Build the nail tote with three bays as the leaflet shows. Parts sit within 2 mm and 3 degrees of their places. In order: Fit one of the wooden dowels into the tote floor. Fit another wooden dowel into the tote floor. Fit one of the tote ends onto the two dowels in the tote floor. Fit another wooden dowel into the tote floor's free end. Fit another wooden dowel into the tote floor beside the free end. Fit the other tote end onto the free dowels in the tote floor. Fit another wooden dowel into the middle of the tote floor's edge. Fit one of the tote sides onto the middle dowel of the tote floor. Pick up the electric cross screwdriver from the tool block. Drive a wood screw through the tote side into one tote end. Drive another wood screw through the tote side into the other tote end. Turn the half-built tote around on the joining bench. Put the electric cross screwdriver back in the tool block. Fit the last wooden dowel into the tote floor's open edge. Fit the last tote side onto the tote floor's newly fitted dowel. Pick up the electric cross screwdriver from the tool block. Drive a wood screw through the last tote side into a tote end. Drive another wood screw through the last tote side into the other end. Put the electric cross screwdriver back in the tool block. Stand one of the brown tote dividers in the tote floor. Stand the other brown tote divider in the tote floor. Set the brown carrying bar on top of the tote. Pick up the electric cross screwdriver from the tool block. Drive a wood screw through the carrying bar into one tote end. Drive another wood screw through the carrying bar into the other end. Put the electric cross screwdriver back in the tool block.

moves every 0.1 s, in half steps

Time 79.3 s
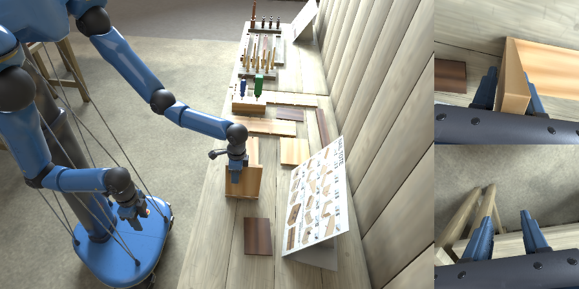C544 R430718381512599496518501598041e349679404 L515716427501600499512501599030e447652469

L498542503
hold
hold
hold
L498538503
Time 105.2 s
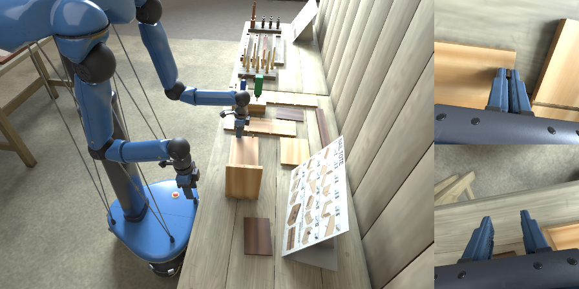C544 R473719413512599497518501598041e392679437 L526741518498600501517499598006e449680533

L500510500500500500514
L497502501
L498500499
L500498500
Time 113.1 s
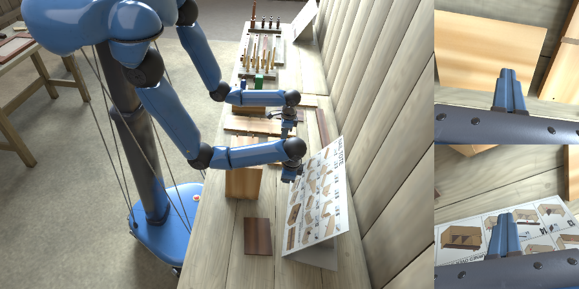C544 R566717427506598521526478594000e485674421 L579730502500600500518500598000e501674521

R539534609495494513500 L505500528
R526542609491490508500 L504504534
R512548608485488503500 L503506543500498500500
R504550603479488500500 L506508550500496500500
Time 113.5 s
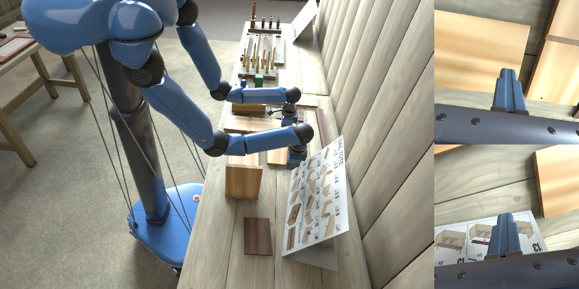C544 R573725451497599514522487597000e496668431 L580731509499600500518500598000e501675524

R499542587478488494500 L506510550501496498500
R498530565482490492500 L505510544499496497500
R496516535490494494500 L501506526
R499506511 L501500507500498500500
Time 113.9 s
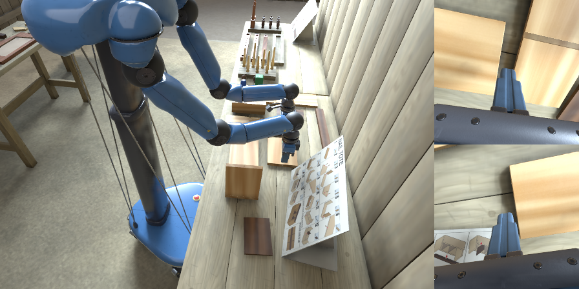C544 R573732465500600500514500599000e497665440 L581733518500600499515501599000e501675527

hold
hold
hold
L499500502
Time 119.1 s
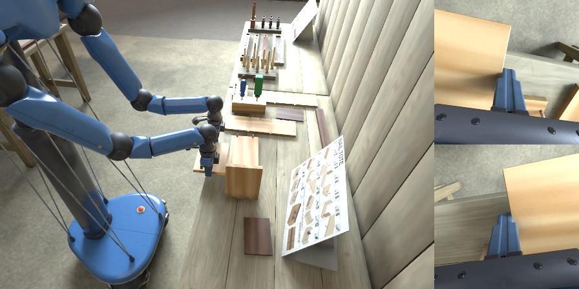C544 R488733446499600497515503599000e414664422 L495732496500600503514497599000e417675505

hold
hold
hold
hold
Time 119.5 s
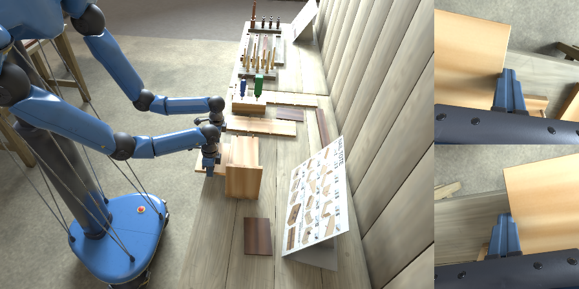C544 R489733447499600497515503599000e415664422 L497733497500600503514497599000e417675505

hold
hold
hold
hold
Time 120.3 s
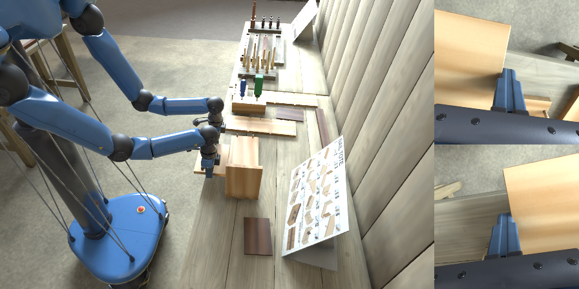C544 R488733443499600497515503599000e414664421 L496732493500600503514497599000e417675504

R495494456 L484498419
R496494463507496499500 L487498426493498501500
R499496486 L492498449
R502496508 L495498472
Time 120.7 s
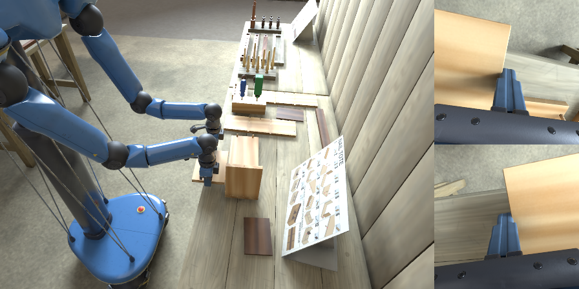C544 R487733433499600498513502599000e411668415 L494732483500600503512497599000e416675501

hold
hold
hold
hold
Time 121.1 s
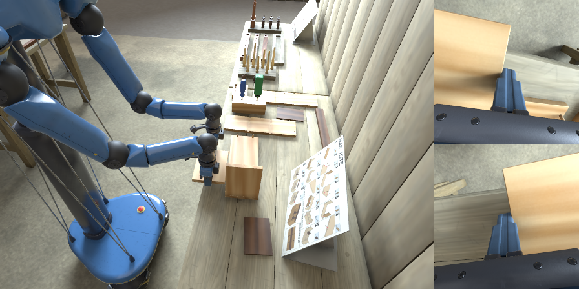C544 R487733434499600497513503599000e411667415 L494732484500600503512497599000e416675501

R502516517 L497518480
R502538517 L499540481
R503546520 L498548483
R503542520 L500546484
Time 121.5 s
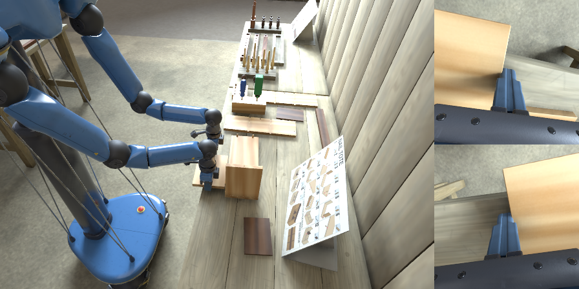C544 R487741433499600497513503599000e412667416 L493741483500600503512497599000e416675501

R504530518 L500534484
R504518518 L499520481
R504506518 L499508481496500500500
R503500515 L500500484
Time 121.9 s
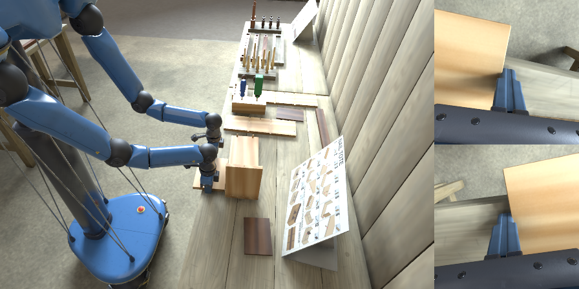C544 R487745433499600497513503599000e413666416 L494745483500600503512497599000e417674501

R501500503 L500500496
R500500488 L502500508
R499500486 L501500510496500500500
hold
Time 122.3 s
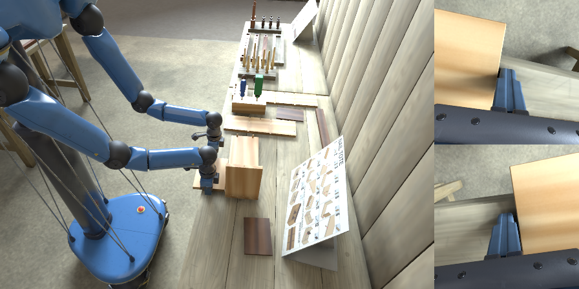C544 R487746432499600500513500599000e412667415 L494745485500600501512499599000e417674502

hold
hold
R500470500 L501470503
R500444500 L502446501
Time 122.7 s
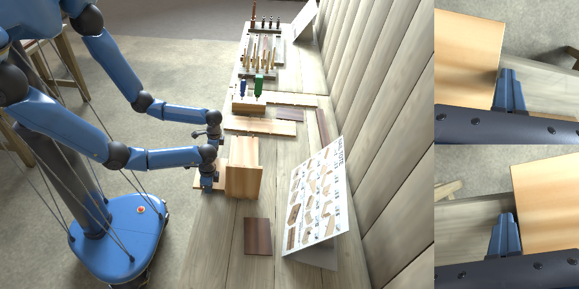C544 R488741432500600500513500599000e411667414 L494741485500600500512499599000e416675502

R498458499 L498460499
hold
hold
L502500501
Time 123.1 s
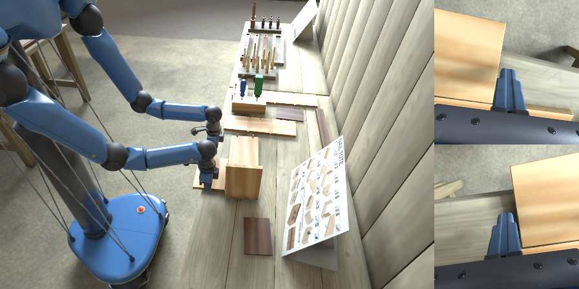C544 R487738431500600500513500599000e410668414 L494738485500600501512499599000e416675502

hold
hold
hold
L498498499
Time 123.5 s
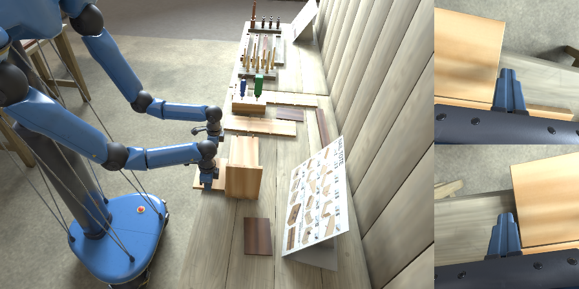C544 R487738431500600500513500599000e410668414 L494738485500600501512499599000e416675502

hold
hold
hold
R497484498499500497500 L500488500510506490540
R492468493500498496500 L499476502521510480500
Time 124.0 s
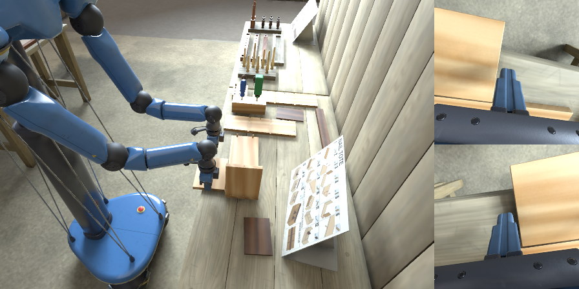C544 R487737431500600500513500599000e409668414 L494737485503600504514496599000e415675502

R485462487501498494500 L493470501529514468500
R477462480499498493500 L486466501537518459500
R469464473499498493500 L476462505540518454500
R464470466501498494500 L468462507541518452500
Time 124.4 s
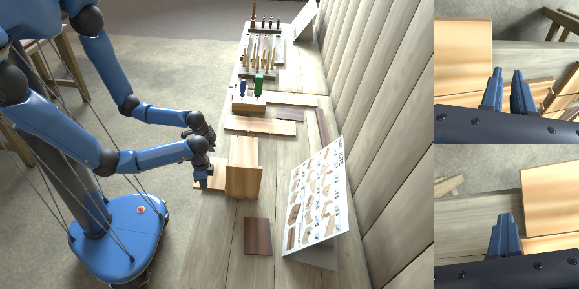C544 R483728427506600500511499599000e401673411 L491729485532591526520466592023e399680502

R456478456501500494500 L456466509538518450500
R448486450501502494500 L447472509535520451500
R438494444500502496500 L438486508534528453500
R431500440499502497500 L435500505534534457500
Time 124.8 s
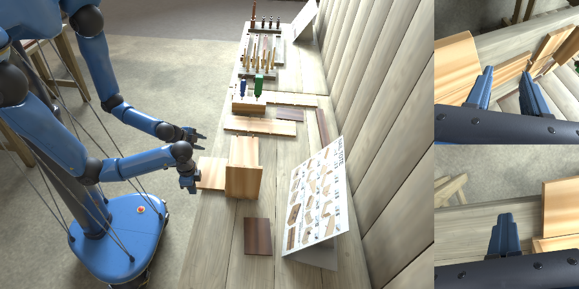C544 R471725416510599501511498599000e387679406 L480724487567563539516436575040e378682513

R426502440501504498500 L439520498534540464500
R424500443501504498500 L449534489536542472500
R426496449 L462542481541544480500
R426492451498502499500 L476546473545542482500
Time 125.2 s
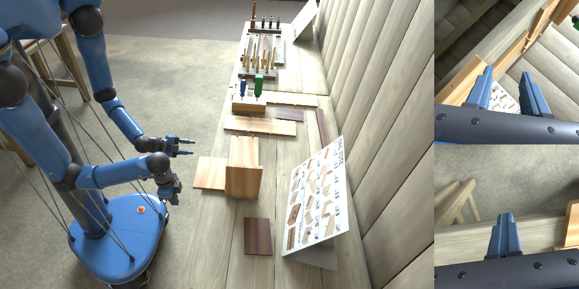C544 R455724404512599502513497599000e369682403 L469730485589536528519415548040e369679525

R422488451 L488548464548540481500
R416486450498502499500 L498544451546538480500
R410484449496504500500 L504538436540538474500
R405484448495504502500 L508532424532540472500
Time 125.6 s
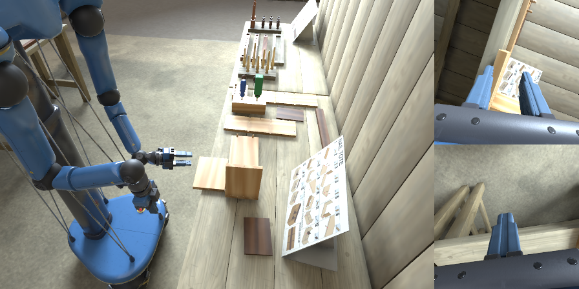C544 R436721393513599500515498599000e352681405 L468739474599513509512401512040e375681520

R418486458495504502500 L506526428520536477500
R437490469495504502500 L501518441510528483500
R466494483 L501510466505518491500
L501502489
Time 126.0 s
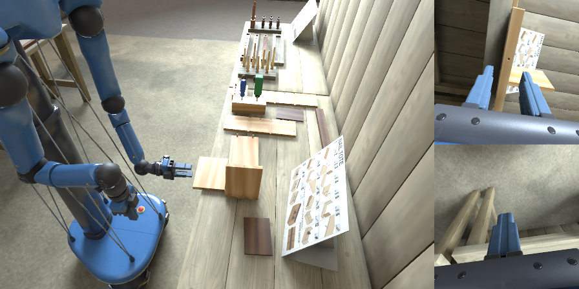C544 R422719386513599497518501598000e340679410 L468744462599499488499400500040e382682510

hold
hold
R500500500 L527500497
L554500494499500502500
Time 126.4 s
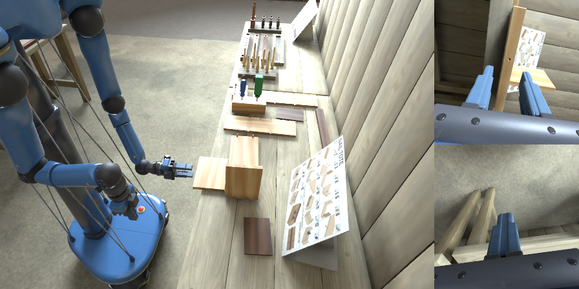C544 R422719386512599496518501598000e341679410 L471744461599500488500400500040e382682509

L554500494
L539502497
L520500497
hold
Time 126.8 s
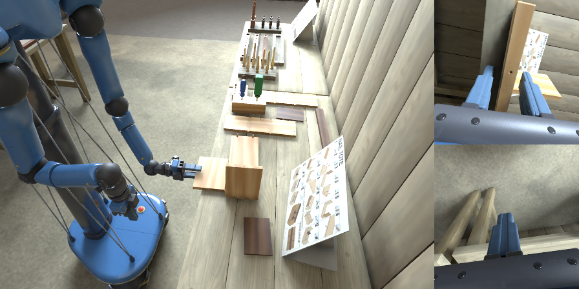C544 R423719386512599496518501598000e341679410 L480744460599500488500400500040e387681504

hold
hold
hold
hold
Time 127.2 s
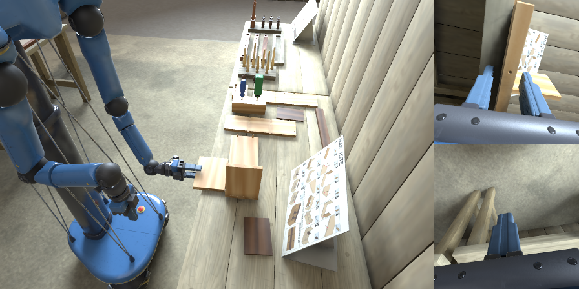C544 R422719386512599496518501598000e341679410 L480744460599500488500400500040e387681504

L500500500500500500460
hold
hold
hold
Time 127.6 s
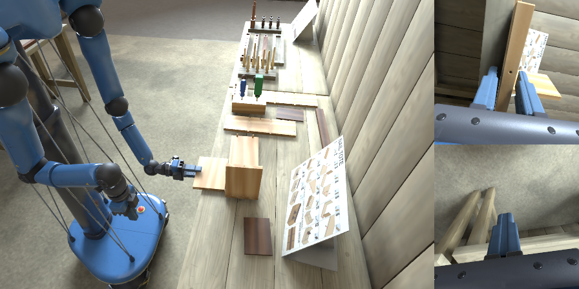C544 R422719386512599496518501598000e341679410 L480744460599500488500400500021e387681504

hold
hold
hold
hold
R500500500500500500540 L493474501
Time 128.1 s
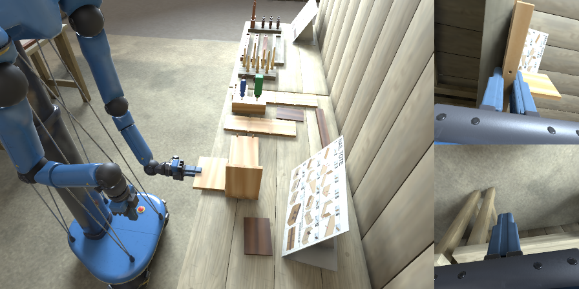C544 R422719386512599496518501598000e341679410 L479743460599501488501400500015e387681504

R502498501500500500540 L487450502498500499500
R513490514503498495540 L486440504488502493500
R529478530506494490540 L490442506476502486500
R549464548512490484538 L492438507460502482500
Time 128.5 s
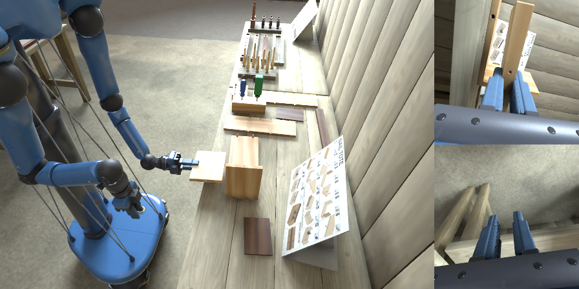C544 R427716391518598500515497599029e341679409 L477731461599493487495401513015e379682513

R566454565518488480500 L493432508448502478500
R574448576521486480500 L497436510447504477500
R575446582521484480500 L501444507450504479500
R576444585522484482500 L506454506457502483500
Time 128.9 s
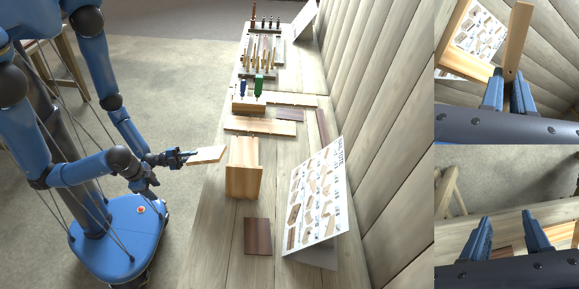C544 R443704407531594517502482598045e350681405 L476718463596474491482415550015e378682514

R575442586522484485500 L511464504466502483500
R575444586524482486500 L516470504473502482500
R575444586524482486500 L520470502476502482500
R576444585521482487500 L522468501479502481500
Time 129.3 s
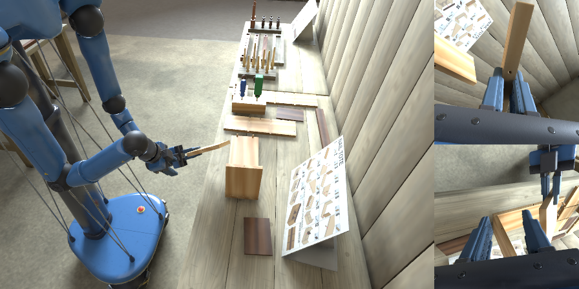C544 R459692426537586536487466593045e366682403 L480711464592460496472431567015e383682509

R576446585519482488500 L523466499478502483500
R576448585517482487500 L528464500473502487500
R575452582515484486500 L532464500470502488500
R563462568511486488500 L530468501471502490500
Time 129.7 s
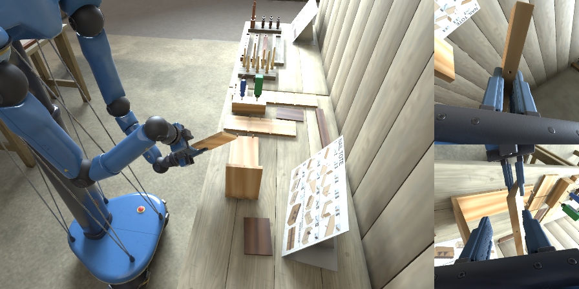C544 R476682444539577550472458586045e384679406 L487704464587451504467449580015e389681503

R545472551507490492500 L522474501476502493500
R524484527503494495500 L511484501486502497500
R507494508
hold
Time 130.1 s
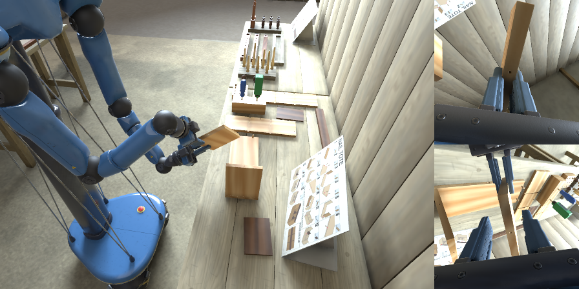C544 R480679449539575553468457584045e391677408 L489701464586450508468457584015e391681501

hold
hold
hold
R513518514
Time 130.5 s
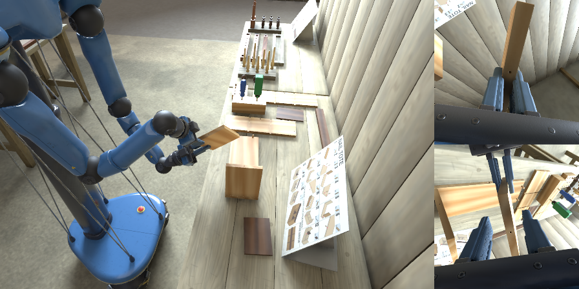C544 R481679449539575553468457584045e390677407 L489701464586450508468457584015e391681501

R524536527502500501500
R526544535
R526546535
R519536527
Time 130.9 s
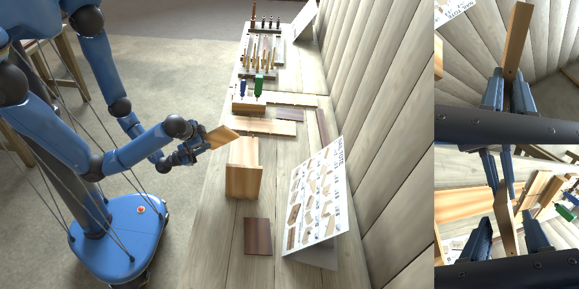C544 R486689457538575554468456584045e392677409 L489701464586450508468457584015e391681501

R511524518
R505510507 L498498499
hold
hold
hold
